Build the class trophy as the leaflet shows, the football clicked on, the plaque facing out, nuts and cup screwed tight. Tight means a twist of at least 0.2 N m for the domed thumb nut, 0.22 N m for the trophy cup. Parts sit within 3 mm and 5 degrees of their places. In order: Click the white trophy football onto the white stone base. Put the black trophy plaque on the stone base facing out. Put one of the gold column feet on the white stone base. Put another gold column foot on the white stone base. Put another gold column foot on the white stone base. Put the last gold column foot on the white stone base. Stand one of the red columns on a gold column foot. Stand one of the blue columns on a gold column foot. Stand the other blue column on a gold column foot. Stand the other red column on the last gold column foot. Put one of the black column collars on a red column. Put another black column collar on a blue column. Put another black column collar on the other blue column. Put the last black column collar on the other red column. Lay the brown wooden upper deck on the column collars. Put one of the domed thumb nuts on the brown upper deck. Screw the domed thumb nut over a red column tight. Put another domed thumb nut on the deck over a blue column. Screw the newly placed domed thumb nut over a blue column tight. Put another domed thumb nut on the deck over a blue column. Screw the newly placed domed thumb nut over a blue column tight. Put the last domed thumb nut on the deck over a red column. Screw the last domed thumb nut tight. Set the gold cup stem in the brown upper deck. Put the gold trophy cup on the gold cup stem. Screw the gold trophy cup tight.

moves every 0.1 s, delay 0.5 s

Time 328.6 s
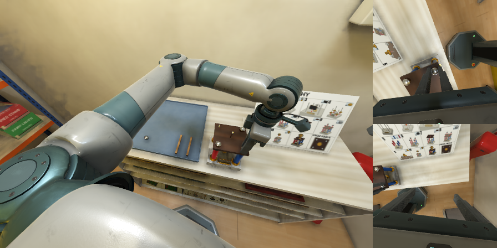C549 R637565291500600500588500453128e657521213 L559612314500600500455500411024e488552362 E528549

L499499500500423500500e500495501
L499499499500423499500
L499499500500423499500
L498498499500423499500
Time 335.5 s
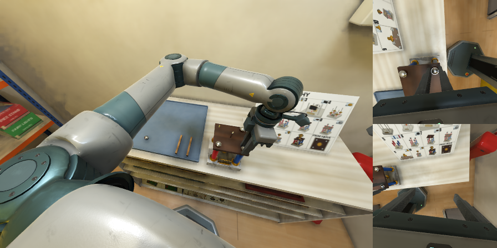C549 R637565291500600500588500453128e657521212 L558612314500600500482500402024e489552361 E528549

hold
hold
hold
hold
L499493500
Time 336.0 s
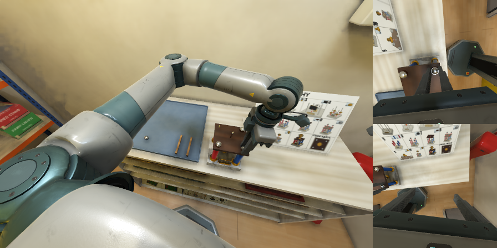C549 R637565291500600500588500453128e657521212 L558612314500600500480500402025e489552361 E528549

L498484500
L496469501500499499500
L491457502500495499500
L476457507500485500500e478469507
L459466512500474500500
L444485517500465500500
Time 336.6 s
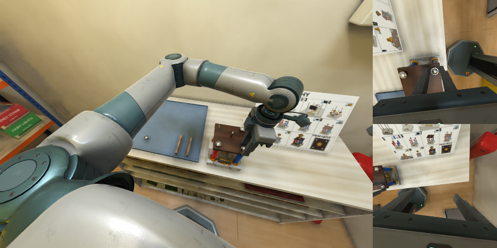C549 R637565291500600500588500453128e657521212 L559612314500600500480500402035e489552361 E528549

L435502521500459500500
L431514522500456500500
L430519522499455501504
L430520522499455501500
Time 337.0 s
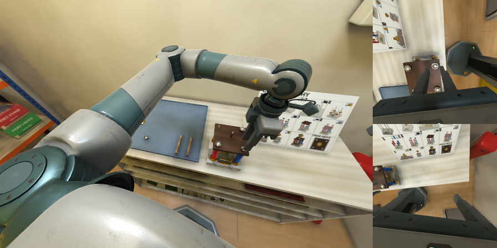C549 R637565291500600500588500453128e657521212 L556601315501600500486500401035e486545362 E528549

L430521522499455501500e419513503
L430523522500455501500e418514498
L431524521500456500500e417514492
L431525521500456500500e416516487
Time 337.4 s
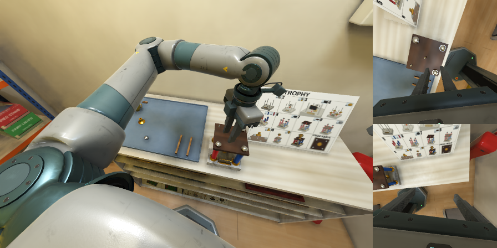C549 R637565291500600500588500453128e657521212 L535599322501600501533500406035e461543368 E528549

L432525521500456500500e416516480
L432526522500456500500e415515474
L432526522500456501500
L431526521500456501500
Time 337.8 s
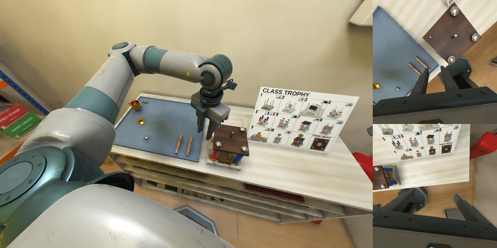C549 R637565291500600500588500453128e657521212 L516606328501600500570500429039e442547369 E528549

L432526521500456500500
L432526521500456500500
L432526522500456500500
L433525521500457500500
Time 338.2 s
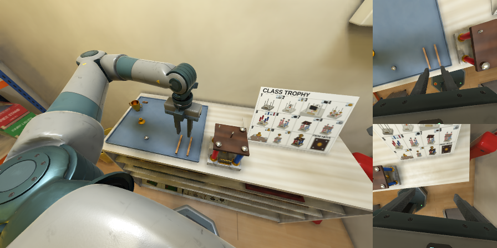C549 R637565291500600500588500453128e658521212 L495614336501600501596499471039e414551363 E528549

L435525520500459501500
L442524518500463501500
L451524516501468501500
L464524511501476500500
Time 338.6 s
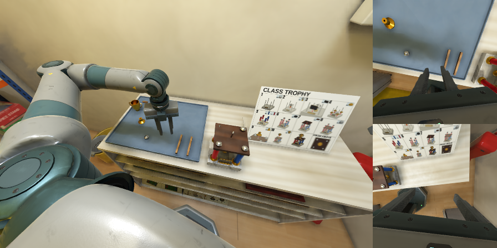C549 R637564291500600500588500453128e658521212 L473622343501600500598499520039e388555350 E528549

L475524507501484500500
L486520504
L493515502500496500500
L498509500
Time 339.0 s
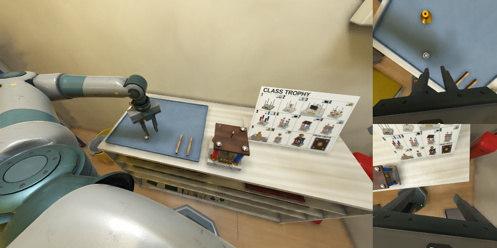C549 R637564292500600500588500453128e658521213 L453630350500600500579500562039e369555334 E528549

hold
hold
hold
hold
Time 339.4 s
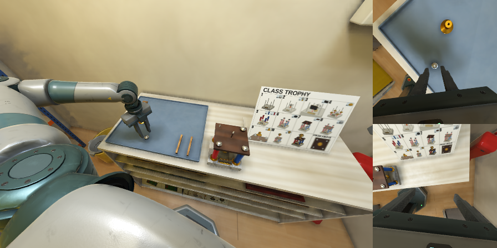C549 R637564292500600500588500453128e658521213 L443638353500600500563500577039e363555326 E528549

hold
hold
L501499499
hold
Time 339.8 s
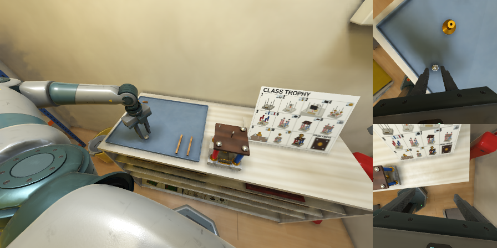C549 R637564292500600500588500453128e658521213 L442641353500600500562500578039e363556326 E528549

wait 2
L500506499
L500514499
L500520499e505503506
L500521499e505502506
L500515499
hold
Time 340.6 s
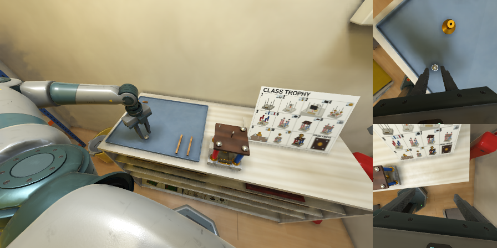C549 R637564292500600500588500453128e658521213 L443641353500600500562500578039e364556327 E528549

hold
hold
hold
L500499499501500500461
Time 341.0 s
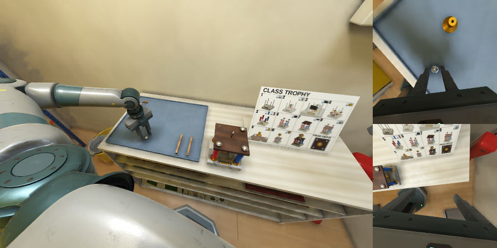C549 R637565292500600500588500453128e658521213 L443646353500600500562500578039e365557328 E528549

hold
hold
L499499500500500500500
hold
hold
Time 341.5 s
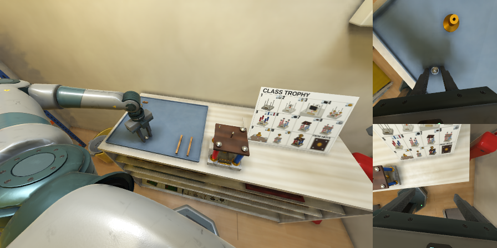C549 R637565292500600500588500453128e658521213 L443649353500600500562500578039e365557328 E528549

L500499499
hold
hold
L501493499
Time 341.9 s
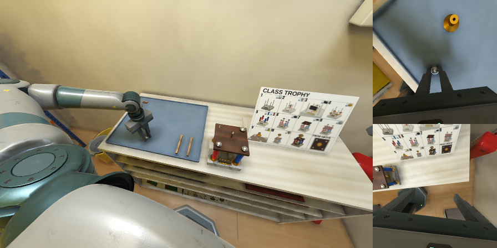C549 R637565292500600500588500453128e658521213 L443649353500600501562499578023e365557328 E528549

L503485499500497500500
L514474498500487500500
L528467496500476500500
L544465494500463500500
L555467493500454500500
L562469492500448500500e551505549
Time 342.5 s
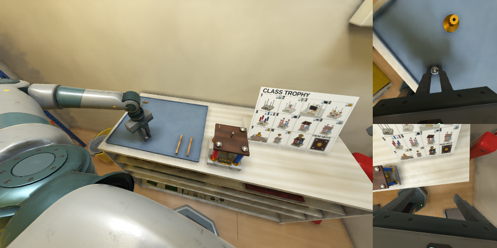C549 R637565292500600500588500453128e658521212 L443648353500600500562499578023e365557328 E528549

L564470493500445500500e557502550
L565470492500444500500
L565470492500443500500
L566470492500443499500
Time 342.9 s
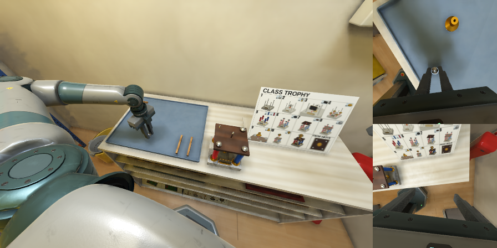C549 R637565292500600500588500453128e658521213 L450640353500600501544499590023e369557333 E528549

L567470492500442499500
L567469491500441499500e574491533
Re500500501 L568469491500441499500e576487529
L568469491500441500500e577484525
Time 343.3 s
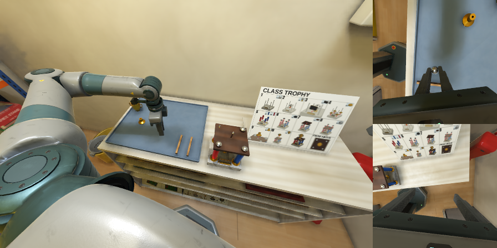C549 R637565291500600500588500453128e658521212 L470630351500600501487499599023e385558348 E528549

L568470491500441500500e577483520
L567469492500441499500
L566471492500442499500
L562476492500446499500
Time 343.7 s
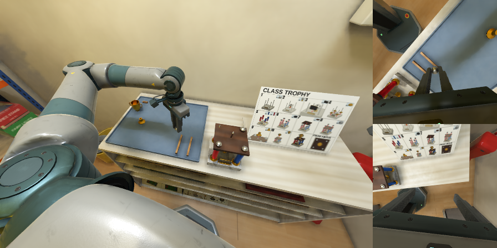C549 R637565291500600500588500453128e658521212 L491621348500600500430500571023e408557361 E528549

L556480492500451499500
L548485493501458500500
L539489495501465499500
L528492497501474499500
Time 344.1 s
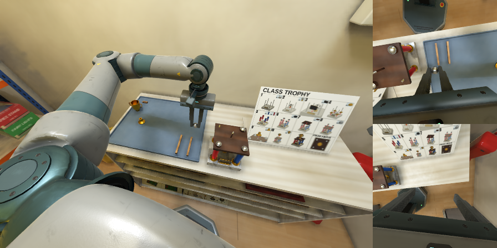C549 R637565291500600500588500453128e657521212 L513611346500600500401500514023e432552368 E528549

L519495498500482499500
L510497498500489499500
hold
hold
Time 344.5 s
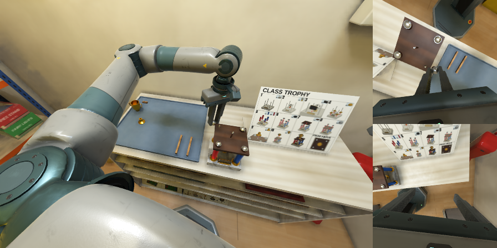C549 R637565291500600500588500453128e657521212 L532604344500600500409500459023e452547369 E528549

L499499499500500500500
hold
L499499500
hold
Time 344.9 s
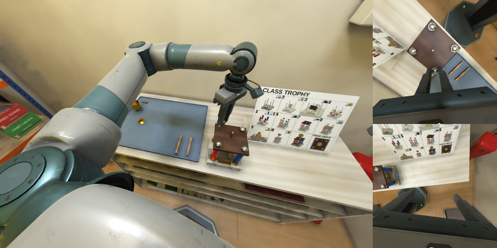C549 R637565291500600500588500453128e657521212 L540602343500600500422500438023e460545368 E528549

hold
hold
hold
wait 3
L497499500
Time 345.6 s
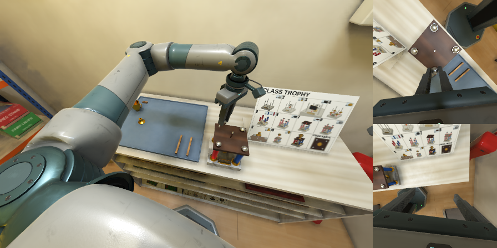C549 R637565291500600500588500453128e657521212 L541602343500600500423500437023e460545368 E528549

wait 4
L496504502
L493510505
L492514506
L493516506
L495515503
L498514501
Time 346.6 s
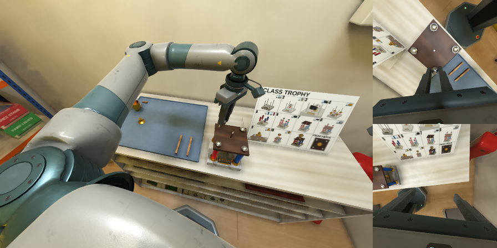C549 R637565291500600500588500453128e657521212 L540602343500600500423500437023e460545368 E528549

L499512500
L499510500
L498507500
hold
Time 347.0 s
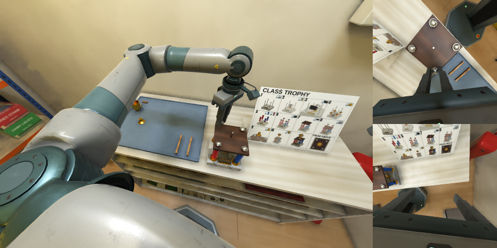C549 R637565291500600500588500453128e657521212 L539606345500600500423500437023e458548369 E528549

hold
hold
L498501500500523500500
L499501500500547500500e502499500
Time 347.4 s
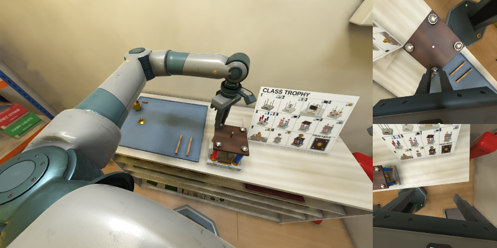C549 R637565291500600500588500453128e657521212 L539610345500600500423500437023e457550369 E528549

L499501500500566500500
L499501500500574500500
L499501499500577500500
L499501499500577500500
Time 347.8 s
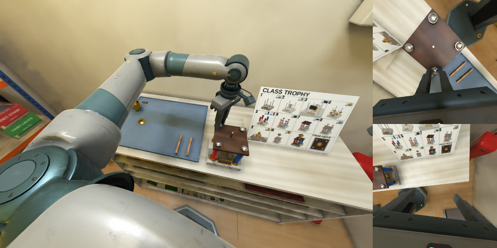C549 R637565291500600500588500453128e657521212 L539611345500600500422500437023e457551369 E528549

L499501499500577500500
L499501498500578500500
L499501498501578500500
L499501498501578500500e502499500
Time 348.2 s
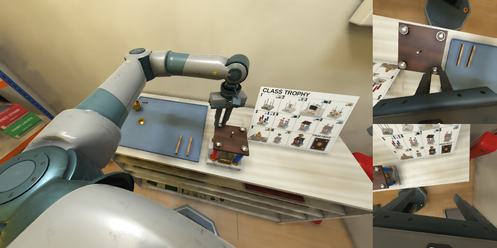C549 R637565291500600500588500453128e657521212 L539611345500600500400500501023e457551369 E528549

L498501498500578500500
L498501498500578501500
L498501498500577501500
L497501498501577501500
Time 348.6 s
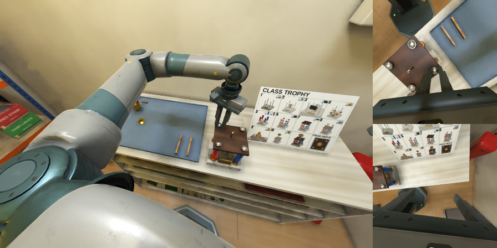C549 R637565291500600500588500453128e657521212 L539611345500600500435500576023e458551369 E528549

L497501498501577500500
L497501498500578500500
L497501499500578500500
L497501499500578500500e499500500
